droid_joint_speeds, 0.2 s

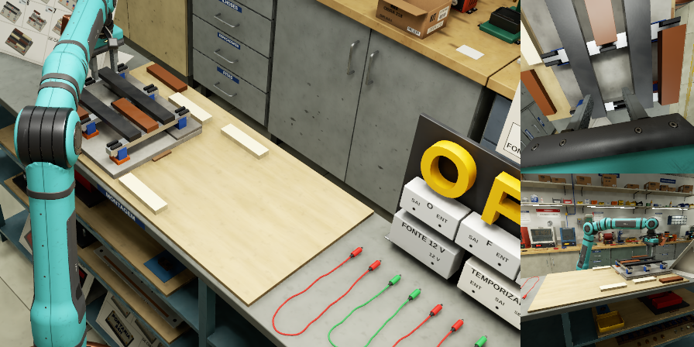R joints -49 13 79 1 87 -45, 537 560 1001, -1 0 -100, -100 -7 1, 52. Camera -250 -962 2119, 51 55 -66, 77 -64 5

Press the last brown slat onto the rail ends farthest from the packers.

[0.21, 0.34, -0.48, 0.00, 0.14, -0.21, 0.53]
